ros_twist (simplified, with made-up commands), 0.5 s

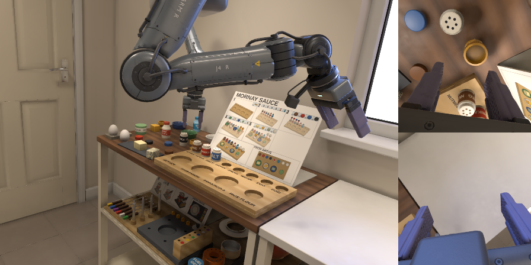R 373 -262 294, 61 -4 -79, 5 -100 8, 94. L 127 380 115, 0 0 -100, 99 -15 0, 56. Base. Camera -137 -888 453, 22 94 -27, 98 -20 9

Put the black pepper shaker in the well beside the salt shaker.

right_twist: {linear: {x: 0.000, y: 0.000, z: 0.000}, angular: {x: 0.00, y: 0.00, z: 0.00}}
right_gripper: {position: 0.094}
left_twist: {linear: {x: -0.038, y: 0.108, z: -0.053}, angular: {x: 0.00, y: 0.00, z: 0.00}}
left_gripper: {position: 0.056}
cmd_vel: {linear: {x: 0.000, y: 0.000}, angular: {z: 0.000}}
